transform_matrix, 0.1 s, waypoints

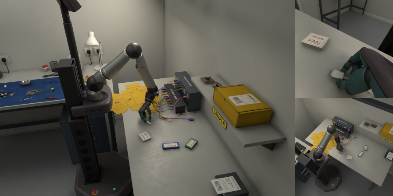R 384 -129 865, 16 -47 -87, -95 -32 0, 6, tips 16 31 124, 15 61 126, 6 44 70, -10 40 62, -21 40 56. Base. Camera 205 -1341 1819, 13 84 -53, 98 -17 -4
matrix: 0.282 -0.946 0.160 0.384 -0.819 -0.324 -0.474 -0.129 0.501 0.003 -0.866 0.865; gripper: 0.006; thumb: 0.016 0.031 0.124; index: 0.015 0.061 0.126; middle: 0.006 0.044 0.070; ring: -0.010 0.040 0.062; little: -0.021 0.040 0.056
base: 0.000 0.000 0.000

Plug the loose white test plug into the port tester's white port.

matrix: 0.282 -0.946 0.158 0.385 -0.819 -0.323 -0.475 -0.129 0.500 0.005 -0.866 0.868; gripper: 0.000; thumb: 0.016 0.047 0.119; index: 0.018 0.044 0.120; middle: 0.006 0.043 0.068; ring: -0.010 0.040 0.060; little: -0.020 0.040 0.055
